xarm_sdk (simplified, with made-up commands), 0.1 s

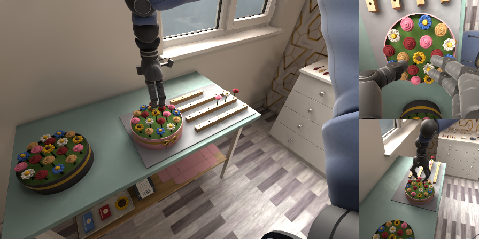R 700 -97 190, 1 0 -100, -100 -8 -1, 42, tips 0 -33 177, 15 32 178, -15 31 178. Base. Camera 136 -29 595, 70 -22 -68, -30 -96 0
arm.set_servo_cartesian([700.5, -97.2, 189.9, -179.5, 0.1, -85.6])
arm.set_gripper_position(233)
arm.move_thumb(0.0, -32.8, 176.6)
arm.move_index(15.2, 32.0, 178.0)
arm.move_middle(-15.2, 30.8, 177.8)
base.move(0.0, 0.0, 0.0)

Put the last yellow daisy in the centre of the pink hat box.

arm.set_servo_cartesian([701.1, -124.3, 225.3, -179.7, 0.1, -85.6])
arm.set_gripper_position(230)
arm.move_thumb(0.0, -32.5, 176.3)
arm.move_index(15.2, 31.2, 178.1)
arm.move_middle(-15.2, 30.6, 178.0)
